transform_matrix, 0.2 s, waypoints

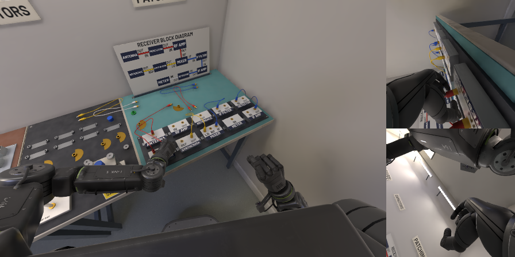R 277 -188 1086, 91 42 8, -24 35 91, 12, tips 14 22 90, 14 57 91, 5 36 63, -8 34 55, -18 33 50. L 456 77 894, 73 38 -57, -50 86 -7, 14, tips 14 -21 90, 14 -58 91, 5 -36 62, -8 -33 55, -18 -34 49. Base. Head -8 53. Camera 124 -11 1449, 59 -8 -80, -14 -99 0
right matrix: -0.349 -0.242 0.905 0.277 0.840 0.348 0.417 -0.188 -0.416 0.906 0.082 1.086; gripper: 0.012; thumb: 0.014 0.022 0.090; index: 0.014 0.057 0.091; middle: 0.005 0.036 0.063; ring: -0.008 0.034 0.055; little: -0.018 0.033 0.050
left matrix: -0.463 -0.501 0.731 0.456 -0.335 0.862 0.379 0.077 -0.821 -0.069 -0.567 0.894; gripper: 0.014; thumb: 0.014 -0.021 0.090; index: 0.014 -0.058 0.091; middle: 0.005 -0.036 0.062; ring: -0.008 -0.033 0.055; little: -0.018 -0.034 0.049
base: 0.000 0.000 0.000
head: -0.142 0.926

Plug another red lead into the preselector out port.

right matrix: -0.350 -0.241 0.905 0.277 0.839 0.349 0.417 -0.188 -0.416 0.906 0.081 1.086; thumb: 0.014 0.021 0.091; little: -0.018 0.033 0.049
left matrix: -0.463 -0.502 0.731 0.456 -0.336 0.862 0.379 0.077 -0.820 -0.070 -0.568 0.896; gripper: 0.013; index: 0.014 -0.057 0.091; middle: 0.005 -0.036 0.064; ring: -0.008 -0.034 0.055; little: -0.018 -0.033 0.050
